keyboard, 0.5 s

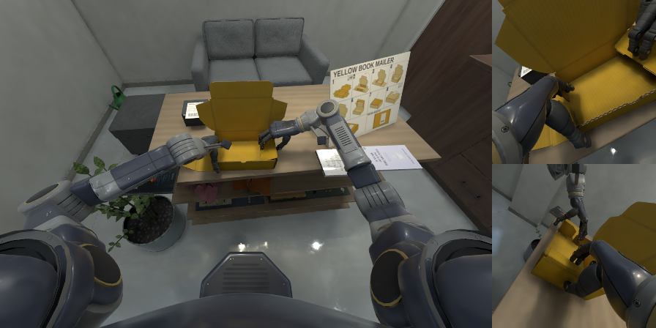R 94 499 437, -36 93 0, -93 -36 -1, 44, tips 15 17 124, 24 76 125, 6 77 125, -10 40 64, -21 39 58. L -107 514 402, 20 98 7, 3 7 -100, 96, tips 15 19 119, 21 -101 126, 6 -104 125, -14 -101 121, -28 -100 105. Base. Head 0 54. Camera 552, 0 82 58, 100 0 0

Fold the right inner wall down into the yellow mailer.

R> d3 f5 l11 x23 thumb 1 4 0 index 0 -4 0 middle 0 -4 0 ring 0 1 -2 little 0 1 -1 L> thumb 0 1 0 little 1 1 0
